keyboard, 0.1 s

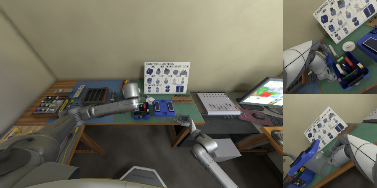R 244 613 352, -87 21 46, 47 0 88, 4, tips 16 36 134, 17 65 136, 7 47 80, -11 44 72. L -31 536 451, -1 100 0, -6 0 -100, 83, tips 11 -3 134, 25 -102 136, 7 -102 135, -11 -43 71. Base. Head 8 46. Camera 684, 0 72 69, 100 0 0

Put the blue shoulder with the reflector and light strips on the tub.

R> x1 L> a5 r3 w8 e5 x5 thumb -1 -2 0
